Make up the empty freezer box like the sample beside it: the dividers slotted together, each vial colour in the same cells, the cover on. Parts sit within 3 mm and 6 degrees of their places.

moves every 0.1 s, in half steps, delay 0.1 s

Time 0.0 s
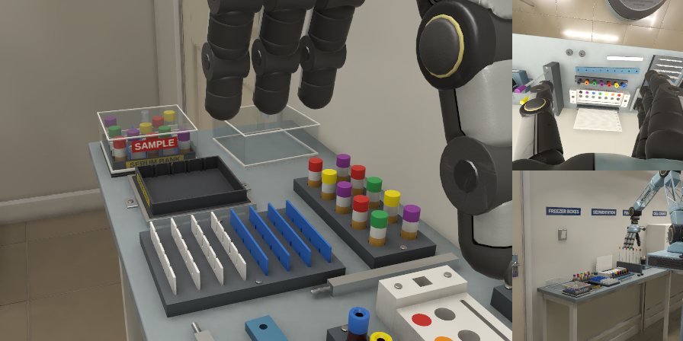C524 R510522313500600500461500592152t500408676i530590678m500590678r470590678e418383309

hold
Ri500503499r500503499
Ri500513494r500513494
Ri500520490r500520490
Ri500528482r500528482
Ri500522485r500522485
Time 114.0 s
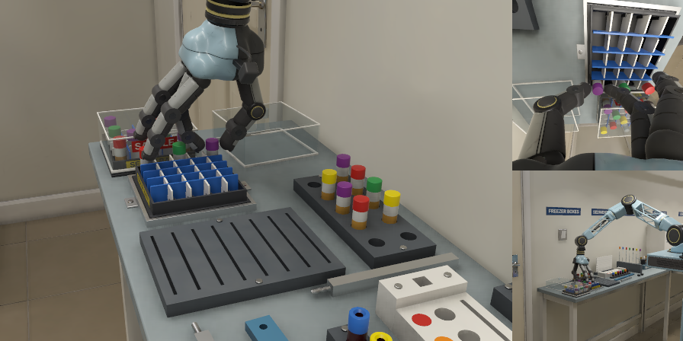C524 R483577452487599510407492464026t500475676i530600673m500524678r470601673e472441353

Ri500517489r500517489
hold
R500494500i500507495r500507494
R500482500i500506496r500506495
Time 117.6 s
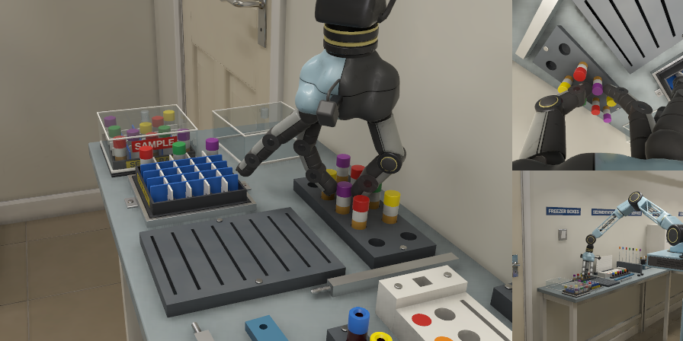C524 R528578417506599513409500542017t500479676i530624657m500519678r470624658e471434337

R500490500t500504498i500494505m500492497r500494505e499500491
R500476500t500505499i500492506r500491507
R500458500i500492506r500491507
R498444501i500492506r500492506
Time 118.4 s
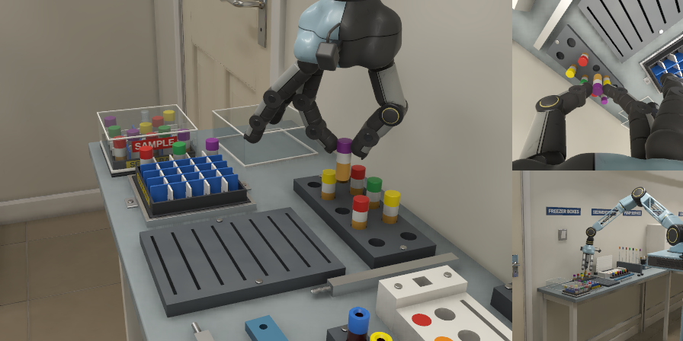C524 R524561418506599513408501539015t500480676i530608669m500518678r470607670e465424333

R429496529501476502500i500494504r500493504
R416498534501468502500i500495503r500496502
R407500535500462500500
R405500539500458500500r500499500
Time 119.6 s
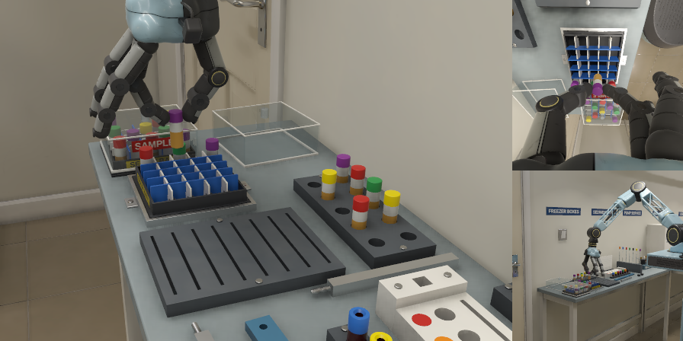C524 R469562439496599513406501466015t500480676i530601673m500518678r470600673e460417344

R487528505
R497524502
R500514500
hold
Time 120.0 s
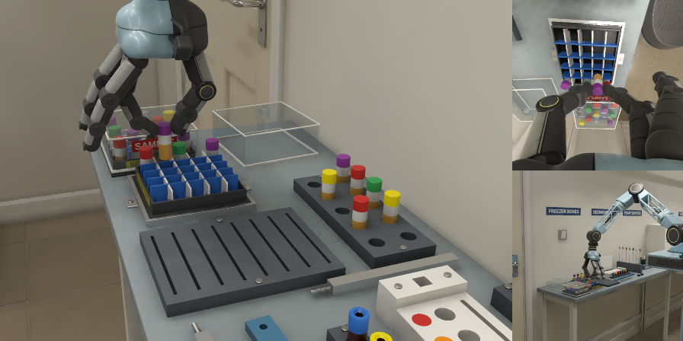C524 R467567440495599513406500465015t500480676i530601673m500518678r470600673e462420346

hold
hold
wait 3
R502504499
R502510499
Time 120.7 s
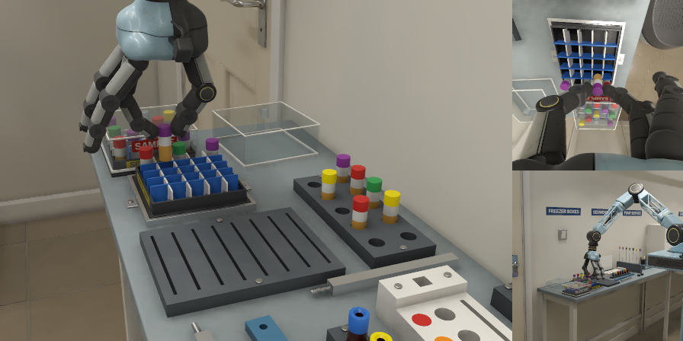C524 R467567440495599513406500465015t500480676i530601673m500518678r470600673e462420346

R502514499
R500514500
R500518500
R500522500
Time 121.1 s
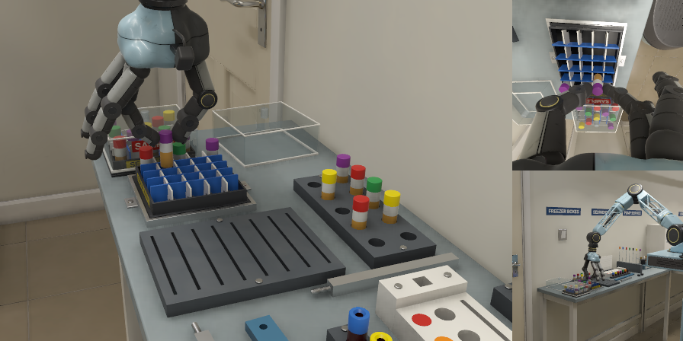C524 R468570440495599513406500465015t500480676i530601673m500518678r470600673e463422347

R500524500
R502524499
R500520500
R500514500
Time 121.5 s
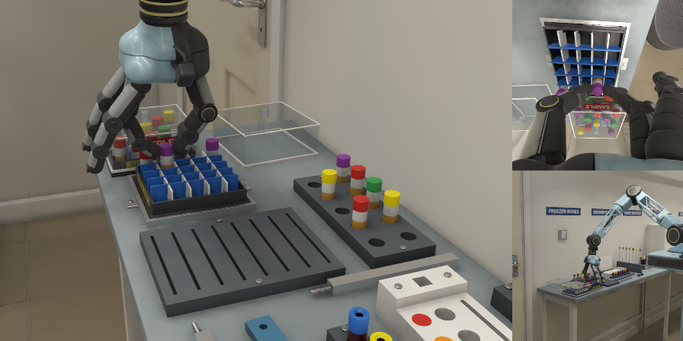C524 R468575440495599513406500465015t500480676i530601673m500518678r470600673e465425350

R500506500
hold
hold
Rt500502499m500497499
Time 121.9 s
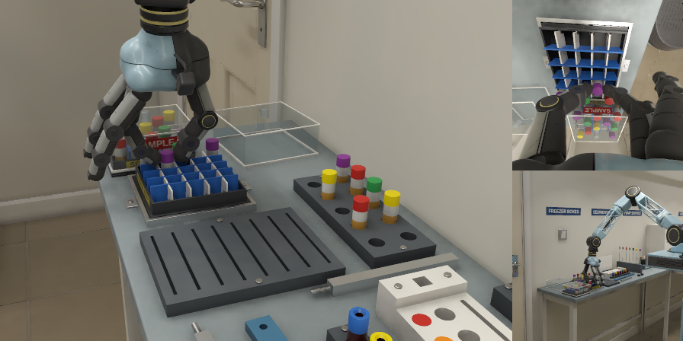C524 R468577440495599513406500465015t500480676i530601673m500518678r470600673e465425350

Rt500501500m500499500
R500498500t500499500m500501500
Rt500499500
Rt500498500m500501500
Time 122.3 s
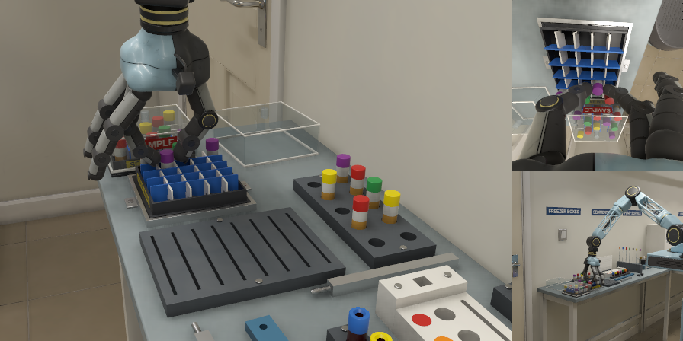C524 R468577440495599513406500465017t500479676i530601673m500519678r470600673e465425350

Rm500501500
Rt500495500i500502499m500505500r500502499
Ri500512493r500513493
Ri500518489r500516490
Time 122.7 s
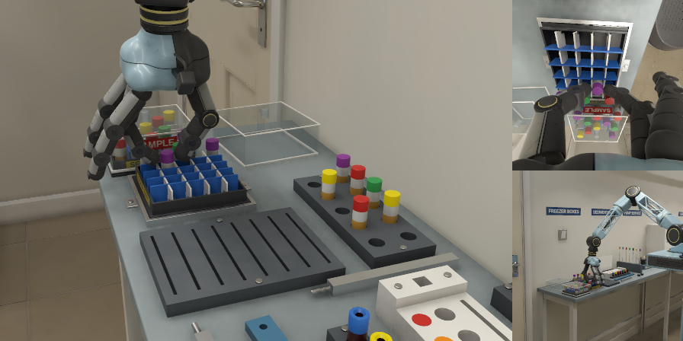C524 R468577440495599513406500465023t500476676i530602673m500522678r470601673e465425350

Ri500518488r500516489
Ri500512491r500512490
Ri500506494r500509493
R500492500r500506495
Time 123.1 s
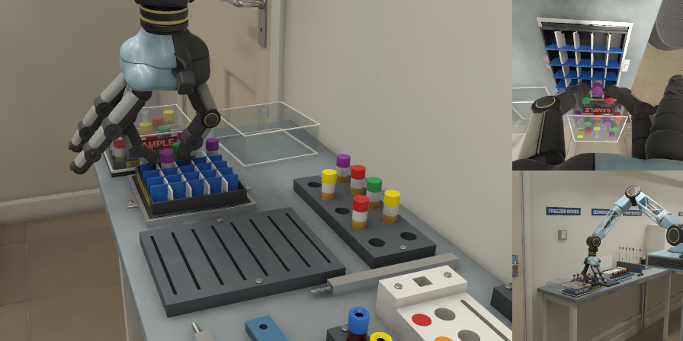C524 R468577440495599513406500465028t500473676i530622660m500524678r470620661e465425350

R499482498i500503497
R505470497i500503497r500501499
R515462494500502500500i500503497
R538466485500506500500i500503497
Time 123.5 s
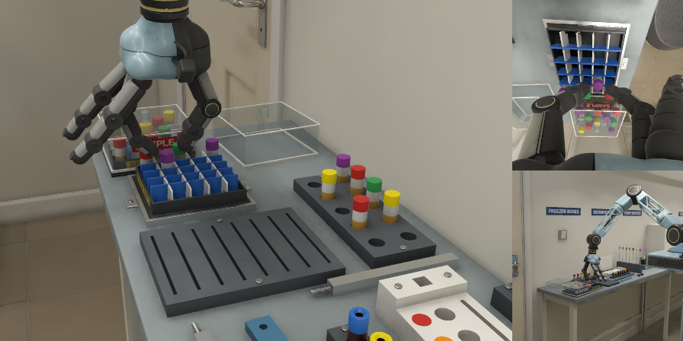C524 R469571439495599513406500466028t500473676i530619662m500524678r470624657e463422347

R561482474500514500500i500503497e507506459
R581496468500522500500i500506494
R592502463500526500500
R594500462500530500500
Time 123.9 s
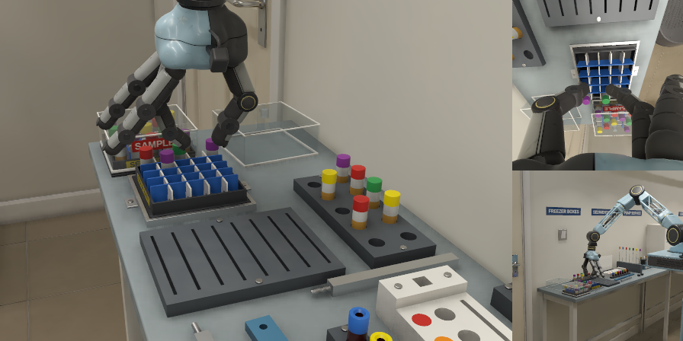C524 R483568434497599513403500478028t500473676i530618663m500524678r470624657e464423341

R595500461500534500500
R595500461500536500500
R595500461501536497500
R594500462501534497500
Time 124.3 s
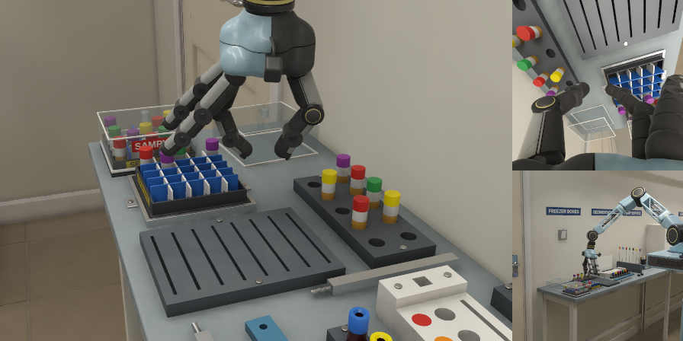C524 R504568426500599514400499503028t500473676i530619662m500524678r470624657e466426335

R594500462499534498500
R595500461500534500500
R595500461500530500500
R589502463499526498500
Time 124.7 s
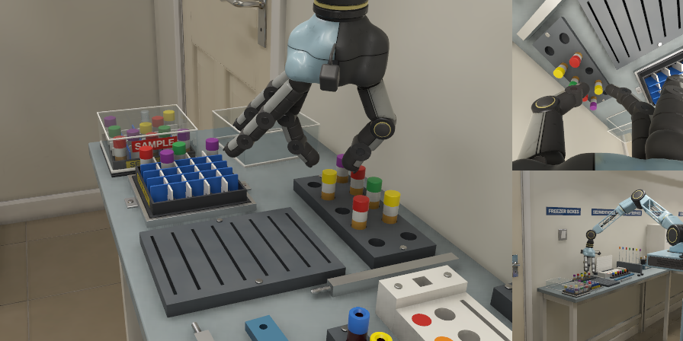C524 R526568417503599514404499529028t500473676i530619662m500524678r470624657e469430332

R577504470499520498500e514528492
R555510480501512497500
R531524487501506497500
R513530495
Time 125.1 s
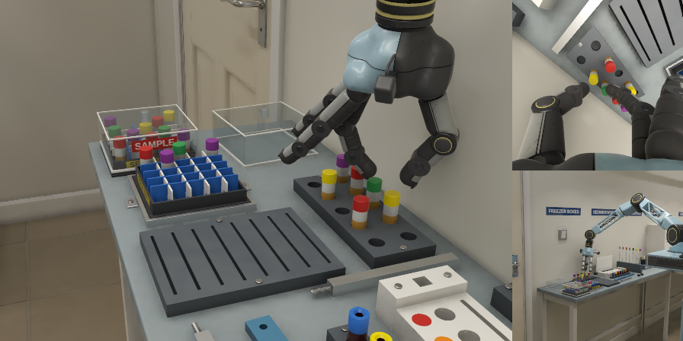C524 R541570411505599513409499541028t500473676i530619662m500524678r470624657e472437330

R504528500499500498500
R500524500
R498520501
R498514501
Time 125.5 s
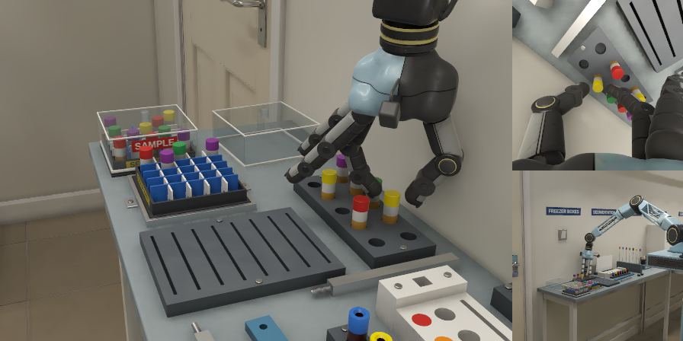C524 R542576411506599513409500541028t500473676i530619662m500524678r470624657e474441331

hold
hold
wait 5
R500502500t500504500m500496500
Rt500505500m500495500
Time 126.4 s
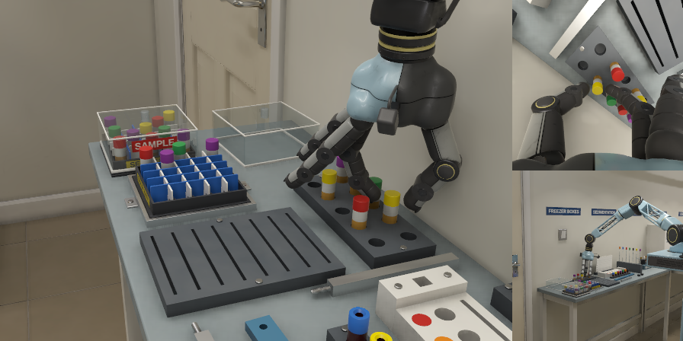C524 R542578411506599513409500541027t500474676i530619662m500524678r470624657e474442332

Rt500505500m500495500
Rt500505500m500495500
Rt500502499i500505495m500497499
R500498500t500505498i500502498m500492497r500494505
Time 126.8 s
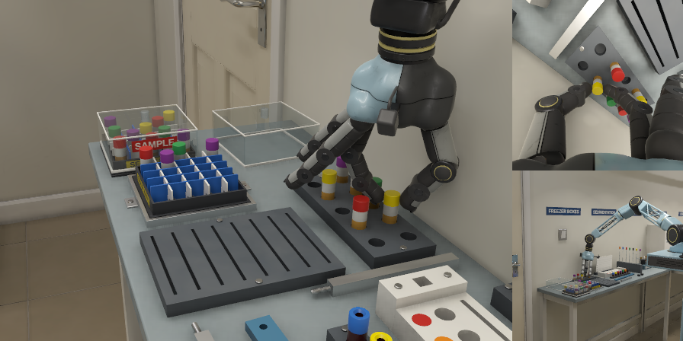C524 R542578411506599513409500541017t500479676i530619662m500519678r470624657e474442332

R500488500i500498501r500493506
R500474500t500505499i500496503r500492506
R500456500i500497502r500492506
R500442500i500499501r500492506
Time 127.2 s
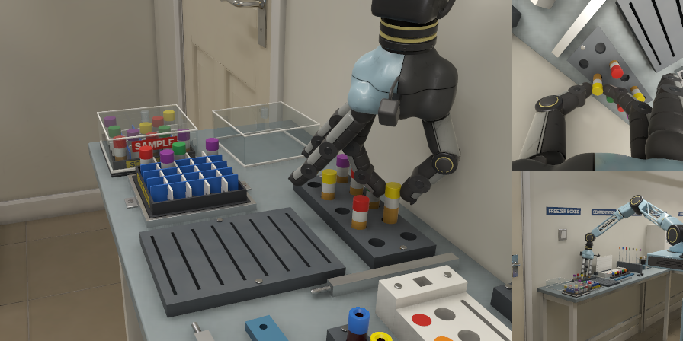C524 R542572411506599513409500541015t500480676i530611668m500518678r470616664e473439331

R497438502r500492505
R490446503i500502499r500492505
R472466511500492500500r500492505
R450484517500482500500r500493504
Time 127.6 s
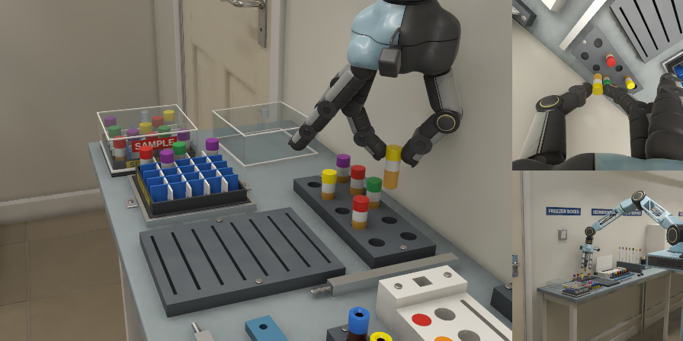C524 R539561412506599513408501539015t500480676i530611668m500518678r470606670e469431330

R429496525498470501500r500494504e490486490
R414498531499460503500e491488489
R405500536501450502500e493488492
R402500538500446500500e494490494
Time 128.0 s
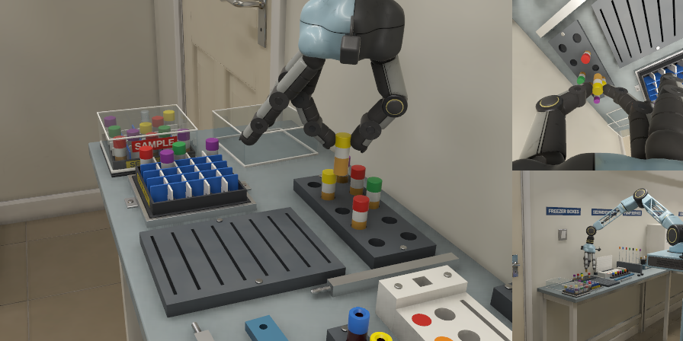C524 R521561418502599514401500511015t500480676i530611668m500518678r470601674e467427328

R402500538500448500500e496496498
R405500536501450502500e497496502
R414500531499458503500e499496505
R425502527499470503500
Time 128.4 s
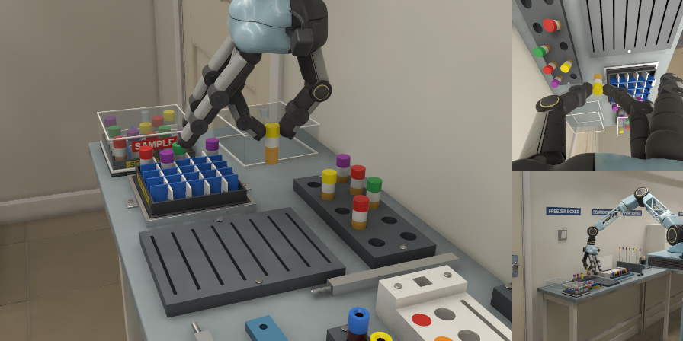C524 R502561425498599514403501477015t500480676i530611668m500518678r470600674e466426329

R447510521501482502500
R470522512501490502500
R487528505
R496526500
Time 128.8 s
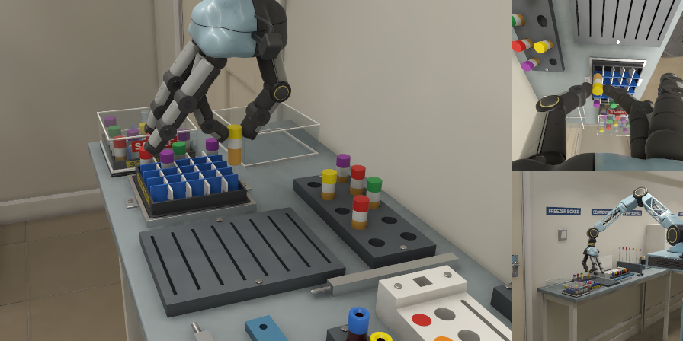C524 R492565429495599513406500465015t500480676i530611668m500518678r470600674e467427332

R499514498
R500504500
hold
hold
hold
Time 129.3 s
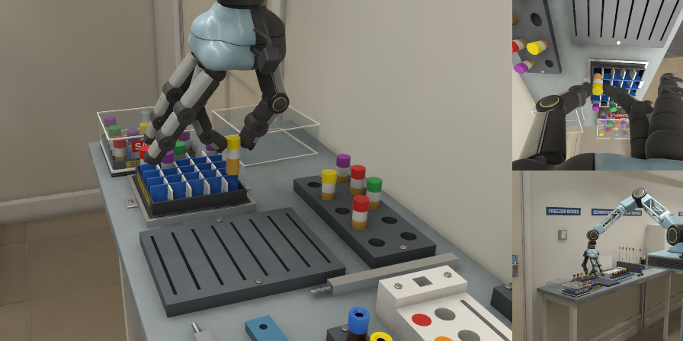C524 R492567429495599513406500465015t500480676i530611668m500518678r470600674e467428332

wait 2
R500504500
R502510499
R502514499
R500514500
R500518500
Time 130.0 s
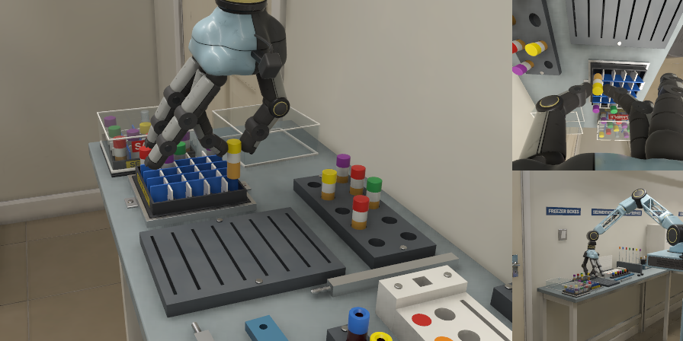C524 R492569429495599513406500465015t500480676i530611668m500518678r470600674e468430333

R500522500
R500526500
R500526500
R500520500
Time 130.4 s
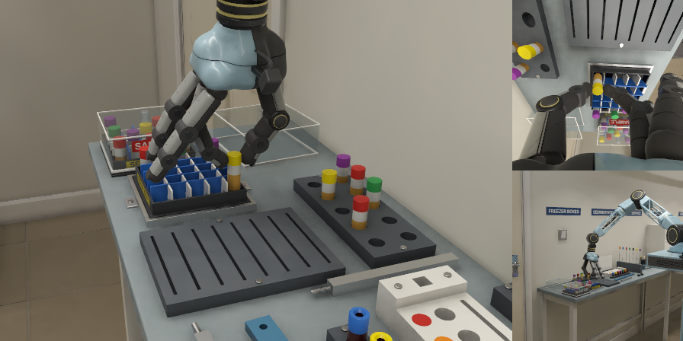C524 R492574429495599513406500465015t500480676i530611668m500518678r470600674e470433334

R499512498
R499506498
R500502500
hold
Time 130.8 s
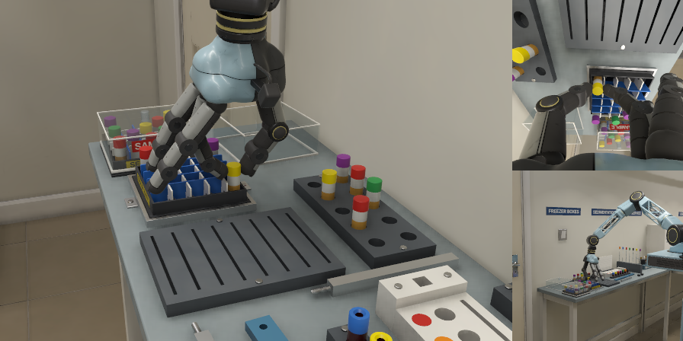C524 R492577429495599513406500465015t500480676i530611668m500518678r470600674e470434335

hold
Rt500503499i500499500m500496499
Rt500501500i500499500m500498500
R500498500t500499500i500501500m500501500
hold
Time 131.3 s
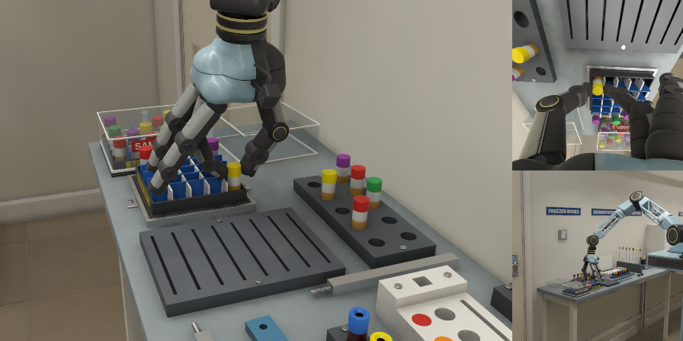C524 R492577429495599513406500465016t500479676i530610668m500519678r470600674e470434335

Rt500499500i500500501
Rt500499500i500500501m500501500
Rt500496500m500503500
Rt500495500m500505500
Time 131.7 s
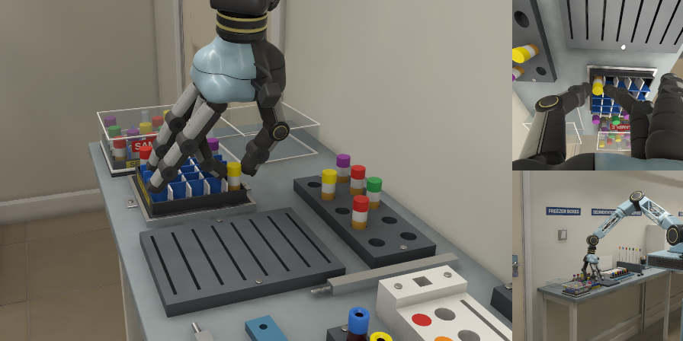C524 R492577429495599513406500465018t500478676i530611668m500520678r470600674e470433335

Ri500505497m500503500r500507496
Ri500509493m500502500r500515490
Ri500511492m500501500r500516490
Ri500509492r500515489
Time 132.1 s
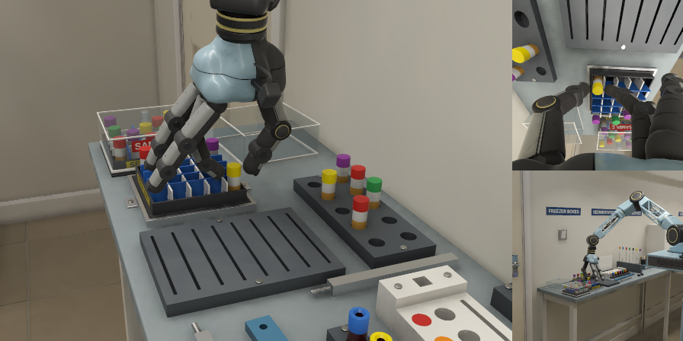C524 R492577429495599513406500465026t500474676i530614666m500523678r470606671e470433335

R500496500i500506495r500511491
R500486500i500504497
R502476499r500503497
R509466499500502500500i500501499
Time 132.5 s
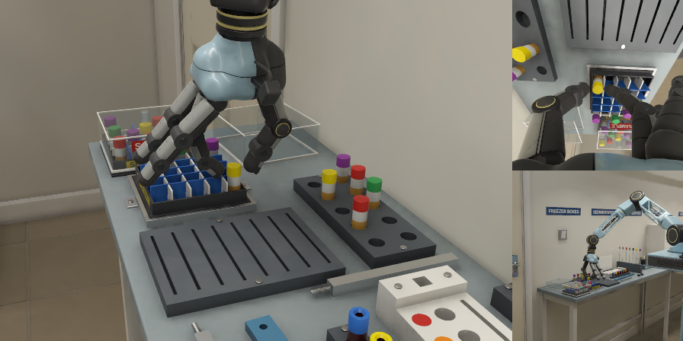C524 R492575429495599513406500465027t500473676i530624658m500524678r470618663e470433335

R521464500500506500500
R542474501500518500500r500504497
R564488503500532500500
R583498503500546500500i500503497
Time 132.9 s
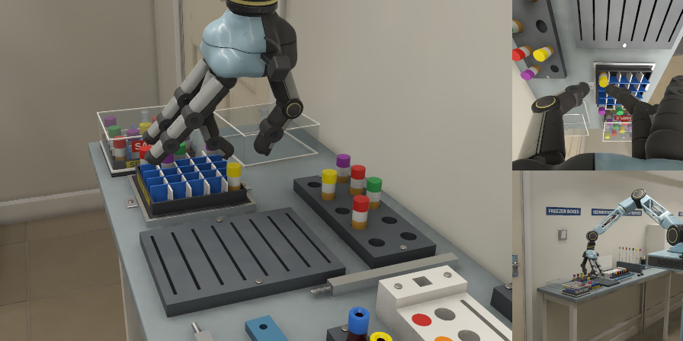C524 R497568429496599514404500471027t500473676i530623659m500524678r470617664e468430333

R594500504500558500500r500505496e507512524
R599500503499564498500r500505496e507514528
R596500503499562498500r500504496e507514535
R587502503499550498500
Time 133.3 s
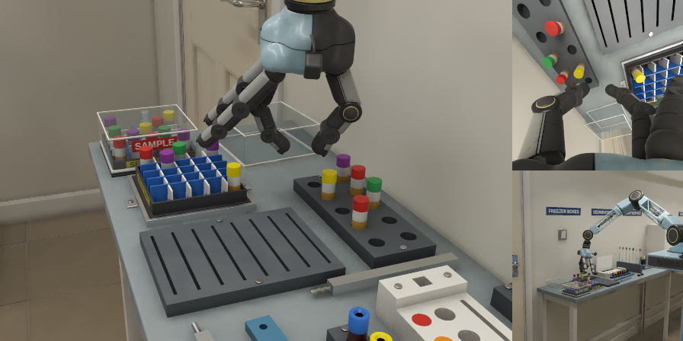C524 R517568430501599514401499512027t500473676i530623659m500524678r470622659e470433338

R571504503501536497500r500503497
R548518500501522497500r500503497
R526528501
R512530500499502498500r500505496
